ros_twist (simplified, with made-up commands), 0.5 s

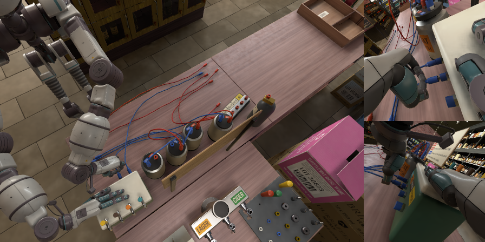R 979 -96 110, 9 46 -88, 22 86 47, 33, tips 66 130 91, 38 178 119, 6 190 126. L 860 12 74, 13 2 -99, 14 -99 0, 0, tips 23 -48 133, 28 -65 136, 9 -56 79. Base. Camera 1188 134 1184, -30 27 -91, 58 81 4

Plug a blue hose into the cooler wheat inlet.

right_twist: {linear: {x: 0.000, y: 0.000, z: 0.000}, angular: {x: 0.00, y: 0.00, z: 0.00}}
right_gripper: {position: 0.018}
right_thumb: {thumb_x: 0.000, thumb_y: 0.000, thumb_z: 0.000}
right_index: {index_x: -0.002, index_y: -0.002, index_z: 0.000}
right_middle: {middle_x: 0.000, middle_y: 0.000, middle_z: 0.000}
left_twist: {linear: {x: 0.015, y: 0.000, z: 0.000}, angular: {x: 0.00, y: 0.00, z: 0.00}}
left_gripper: {position: 0.000}
left_thumb: {thumb_x: 0.000, thumb_y: -0.004, thumb_z: -0.004}
left_index: {index_x: 0.000, index_y: 0.003, index_z: -0.003}
left_middle: {middle_x: 0.000, middle_y: 0.000, middle_z: 0.000}
cmd_vel: {linear: {x: 0.000, y: 0.000}, angular: {z: 0.000}}
